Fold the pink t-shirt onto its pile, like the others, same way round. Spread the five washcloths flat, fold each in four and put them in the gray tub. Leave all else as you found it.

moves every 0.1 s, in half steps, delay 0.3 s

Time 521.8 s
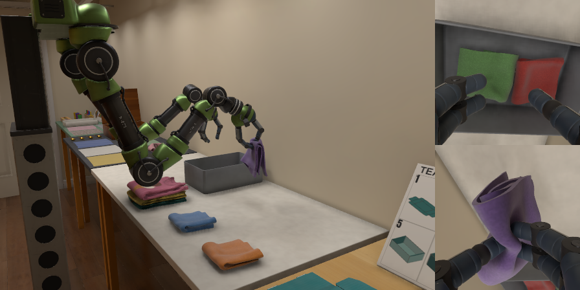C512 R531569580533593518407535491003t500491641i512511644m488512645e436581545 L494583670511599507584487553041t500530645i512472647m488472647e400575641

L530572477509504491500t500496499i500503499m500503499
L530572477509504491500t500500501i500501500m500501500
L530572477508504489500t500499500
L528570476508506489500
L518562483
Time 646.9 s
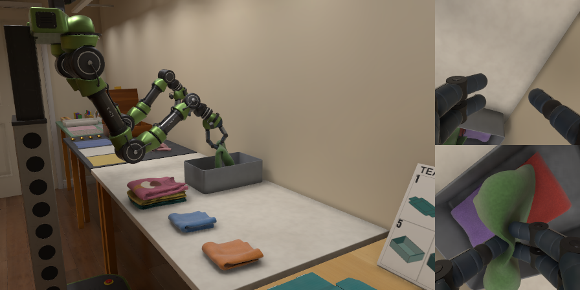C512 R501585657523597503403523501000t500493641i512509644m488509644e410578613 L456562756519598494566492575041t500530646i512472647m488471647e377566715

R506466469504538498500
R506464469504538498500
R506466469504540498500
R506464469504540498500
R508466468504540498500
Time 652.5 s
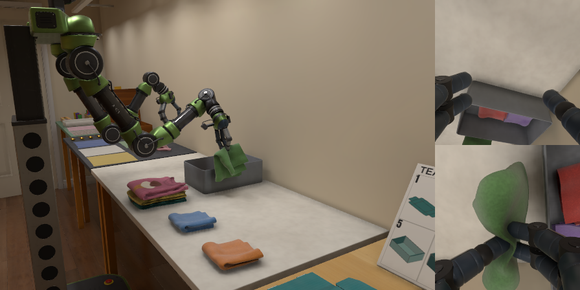C512 R509583624522597486462522590000t500494640i512508644m488509644e421572613 L441564727521596480573498569070t500544646i512457647m488457647e365577704

R502526529493502495500
R490528535490502494500
R478530544487502493500
R475530546487502493500
R476526543491502496500
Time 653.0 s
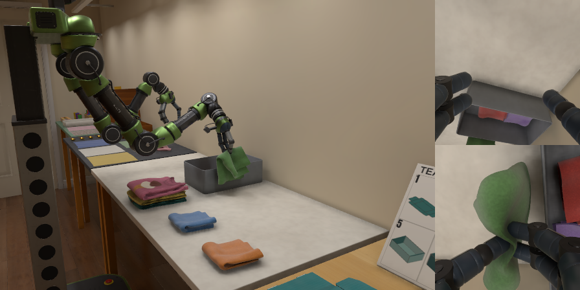C512 R511588629523595481463526589000t500494640i512508644m488509644e421572616 L441564727521596480573498569070t500544646i512457647m488457647e365577704

R479522537494502497500
R480518534
R480518534496500497500 L499498498
R480518534
R480520534497500499500
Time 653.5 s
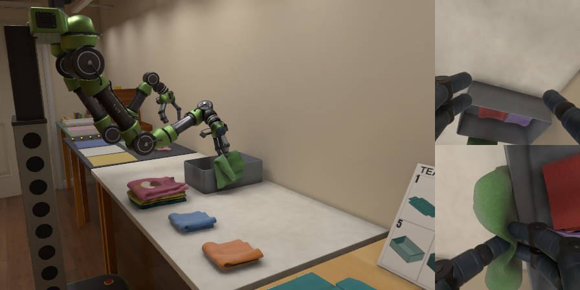C512 R507594638526593474465534587000t500494640i512508644m488509644e418572619 L441564728521596480573498569070t500544646i512457647m488457647e365577704

R482522530
R484524529
R487528526503500501500
R486528524505500502500
R486530524
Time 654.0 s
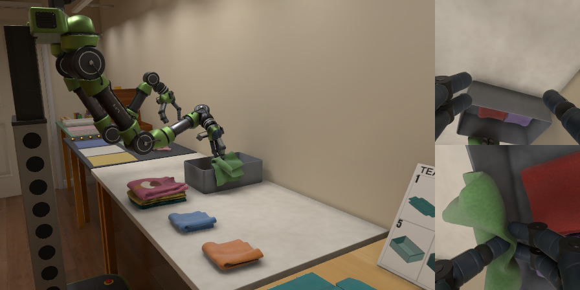C512 R503599645527592472465536586000t500494640i512508644m488509644e416572622 L441564728521596480573498569070t500544646i512457647m488457647e365576704

R485528522504500503500
R490518515
R493508508
hold
hold
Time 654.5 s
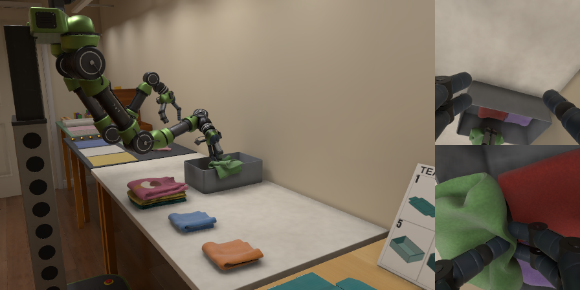C512 R500605650526593474465534587000t500494640i512508644m488509644e415572623 L441564728521596480573498569070t500544646i512457647m488457647e365576704

hold
hold
R499498498
hold
hold
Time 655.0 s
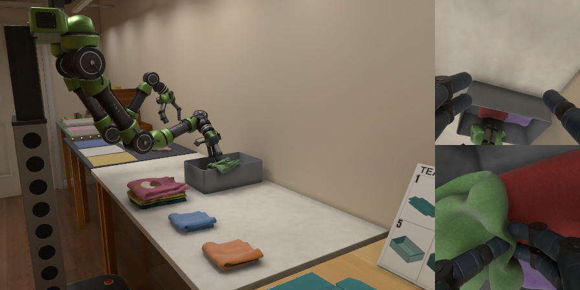C512 R500606651526593475464534587000t500494640i512508644m488509644e415572624 L441564728521596480573498569070t500544646i512457647m488457647e365576704

hold
hold
hold
hold
hold
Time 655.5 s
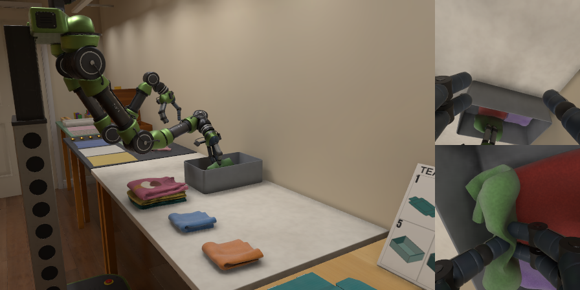C512 R500606651526593475464534587000t500494640i512508644m488509644e415572624 L441564728521596480573498569070t500544646i512457647m488457647e365576704

hold
hold
hold
hold
R492504511503500501500
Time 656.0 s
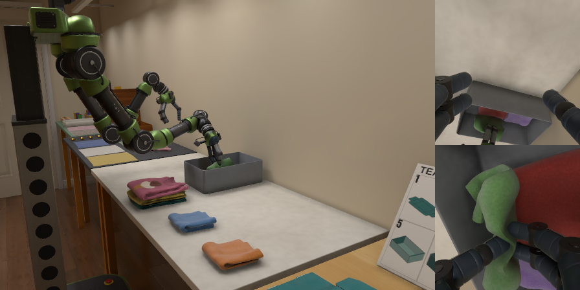C512 R500606651526593475464534587000t500494640i512508644m488509644e415572624 L441564728521596480573498569070t500544646i512457647m488457647e365576704

R486508524505498502500
R481512533508498502500
R480512534508498502500
R481514533508500502500
R482516530509500504500
